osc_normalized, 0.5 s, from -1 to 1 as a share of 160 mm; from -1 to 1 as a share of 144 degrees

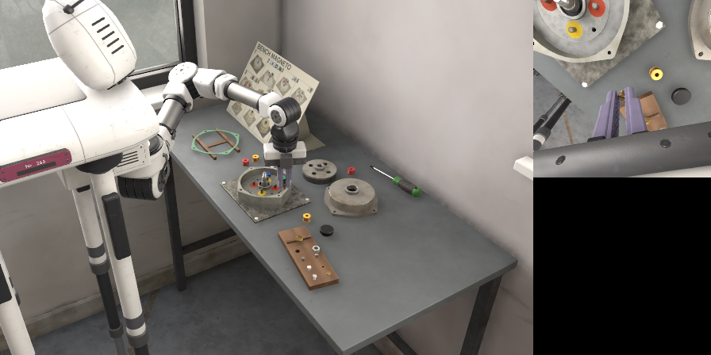R 609 -107 122, 0 -1 -100, 90 -44 0, 9. Base. Camera -118 -1211 1065, 42 70 -57, 85 -52 0

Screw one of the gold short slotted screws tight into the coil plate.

[0.064, 0.440, -0.259, 0.001, 0.001, 0.149, 1.00, 0.000, 0.000, 0.000]
